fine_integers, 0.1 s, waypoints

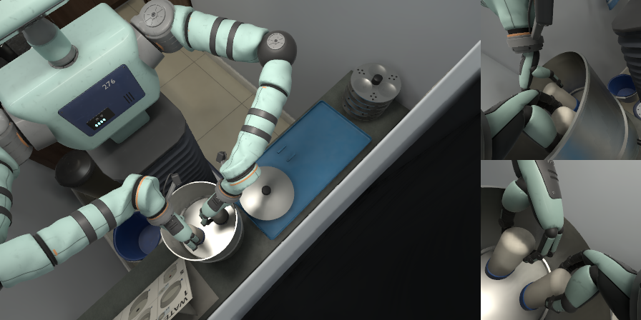R 424 -70 254, 1 0 -100, 100 -9 1, 40, tips 9 12 104, 18 63 105, 4 65 105. L 429 20 254, 0 -1 -100, 2 100 -1, 39, tips 9 -12 104, 19 -65 105, 3 -64 105. Base. Camera 611 15 989, -31 20 -93, 68 73 -7
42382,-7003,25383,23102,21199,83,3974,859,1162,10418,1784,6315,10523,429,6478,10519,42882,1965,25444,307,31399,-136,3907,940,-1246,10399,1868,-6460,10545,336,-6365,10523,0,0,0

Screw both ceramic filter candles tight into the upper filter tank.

42263,-7201,24966,23240,21070,14,2577,1825,4056,9724,1717,4461,10024,345,5307,10220,42941,2220,25245,352,31424,-49,2528,1340,-3946,9699,1786,-4302,9946,400,-5053,10123,-2,8,1
